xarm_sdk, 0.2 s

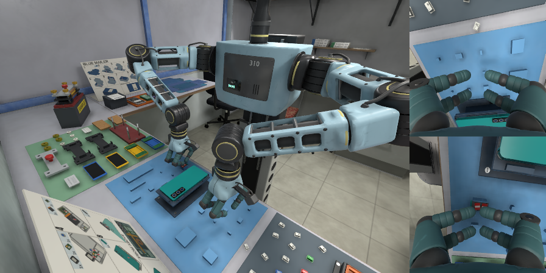R 344 -121 14, 1 0 -100, 99 14 1, 5, tips 19 -11 109, 19 10 109, -19 10 109, -19 -11 109. L 435 167 66, -1 0 -100, 99 -17 -1, 19, tips 19 18 110, 19 -18 109, -19 -18 109, -19 18 109. Base. Camera 725 354 506, -64 -57 -52, -67 74 0
right.set_servo_cartesian([344.0, -121.1, 14.2, 179.6, 0.3, 97.9])
right.set_gripper_position(36)
right.move_thumb(18.6, -10.5, 109.1)
right.move_index(18.6, 10.4, 108.9)
right.move_middle(-18.6, 10.4, 109.2)
right.move_ring(-18.6, -10.7, 109.2)
left.set_servo_cartesian([435.2, 166.7, 66.2, -179.4, 0.1, 80.1])
left.set_gripper_position(144)
left.move_thumb(18.6, 17.5, 109.5)
left.move_index(18.6, -17.6, 109.4)
left.move_middle(-18.6, -17.6, 109.4)
left.move_ring(-18.6, 17.6, 109.4)
base.move(0.0, 0.0, 0.0)

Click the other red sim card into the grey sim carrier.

right.set_servo_cartesian([343.6, -121.4, 18.8, 179.6, 0.2, 97.7])
right.set_gripper_position(35)
right.move_thumb(18.6, -10.6, 109.1)
right.move_index(18.6, 10.5, 108.9)
right.move_middle(-18.6, 10.5, 109.1)
right.move_ring(-18.6, -10.8, 109.1)
left.set_servo_cartesian([435.1, 166.7, 66.3, -179.4, 0.1, 80.1])
left.set_gripper_position(145)
left.move_thumb(18.6, 17.6, 109.5)
left.move_index(18.6, -17.7, 109.3)
left.move_middle(-18.6, -17.7, 109.3)
left.move_ring(-18.6, 17.6, 109.3)
base.move(0.0, -0.2, 0.0)
